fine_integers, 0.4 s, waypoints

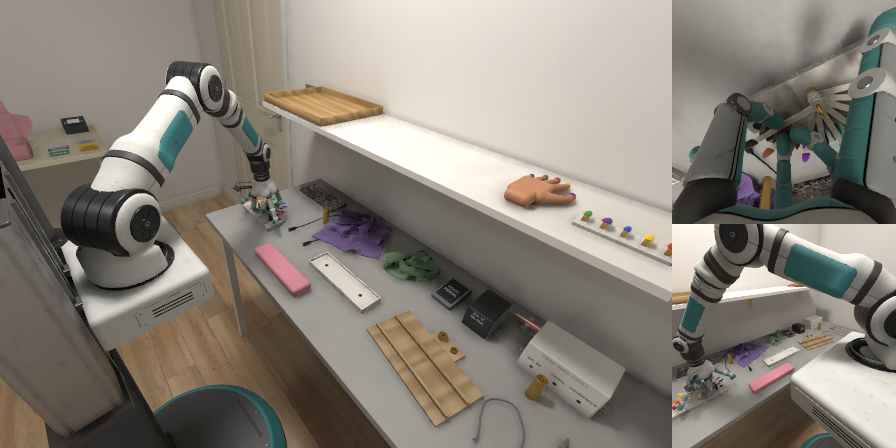R 573 360 51, 5 -1 -100, 100 8 5, 14, tips 0 -15 133, 112 -36 130, 9 12 133, -9 12 133, -110 -36 131. Base. Camera 17 -599 745, 58 59 -57, 73 -68 4
57350,36044,5053,20994,22852,426,1378,0,-1466,13311,11155,-3603,13048,901,1197,13276,-910,1197,13254,-11043,-3584,13146,0,0,0

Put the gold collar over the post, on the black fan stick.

57663,23980,12943,22094,20687,3800,2943,0,-2280,13312,11300,-3639,12900,1360,1897,13274,-1322,1899,13267,-11376,-3694,12814,-9,-19,0
